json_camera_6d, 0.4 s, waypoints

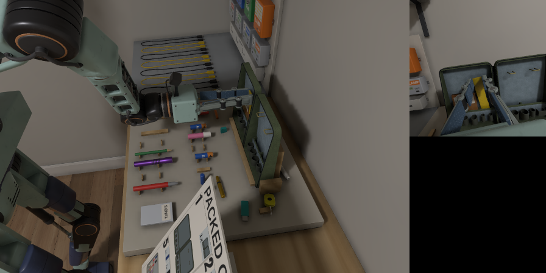R 98 -102 768, 99 -12 8, 13 57 -81, 25. Base. Camera 618, -4 -73 -68
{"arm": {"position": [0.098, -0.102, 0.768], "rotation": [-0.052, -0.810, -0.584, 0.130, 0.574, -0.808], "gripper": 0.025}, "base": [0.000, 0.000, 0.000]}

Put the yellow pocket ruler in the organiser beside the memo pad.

{"arm": {"position": [0.097, -0.100, 0.767], "rotation": [-0.050, -0.799, -0.600, 0.140, 0.589, -0.796], "gripper": 0.020}, "base": [0.000, 0.000, 0.000]}
